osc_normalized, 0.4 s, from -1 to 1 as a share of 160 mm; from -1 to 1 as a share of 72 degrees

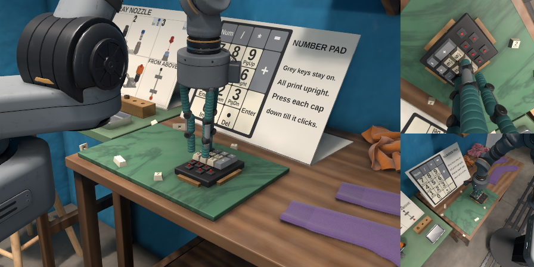R 500 -123 838, 3 2 -100, -97 25 -2, 27. Camera -237 -482 1197, 83 41 -37, 44 -90 1

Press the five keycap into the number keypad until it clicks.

[-0.070, 0.043, 0.089, -0.023, 0.024, 0.077, 0.57]
